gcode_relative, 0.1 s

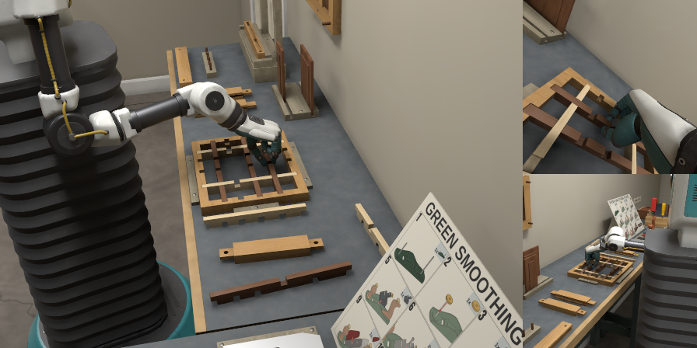R 416 -322 22, 10 -7 -99, 96 -27 12, 1, tips 15 34 124, 16 56 125, 6 45 63, -10 43 56, -21 40 53. Base. Camera -85 -1451 797, 33 77 -55, 91 -42 -5

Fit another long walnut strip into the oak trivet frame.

G91 G1 X0.0 Y0.0 Z0.0 A0.0 B0.0 C0.0 S0.0
M100 (thumb) -0.2 -2.7 0.8
M100 (index) -0.8 2.9 1.5
M100 (little) 0.1 -1.3 0.1
